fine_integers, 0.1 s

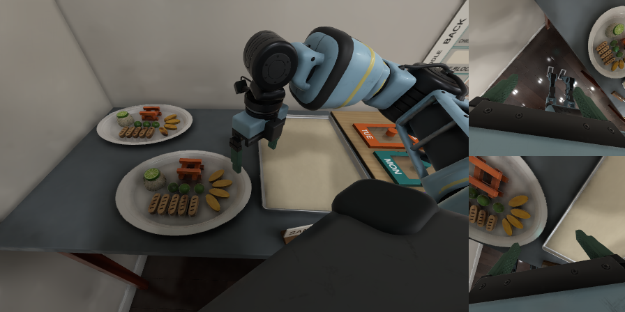R 414 -246 124, 1 0 -100, 16 -99 0, 110. L 374 256 310, -1 0 -100, 0 -100 0, 110. Base. Head -32 45. Camera 186 -43 425, 60 -37 -71, -53 -85 0
41442,-24562,12439,-31306,-2496,-219,11000,37382,25580,30994,31382,28,-100,11000,0,0,0,-5567,7917

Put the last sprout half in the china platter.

39210,-29598,12390,-31333,-2491,-153,11000,37362,25569,31025,31390,27,-99,11000,-3,2,0,-5547,7929
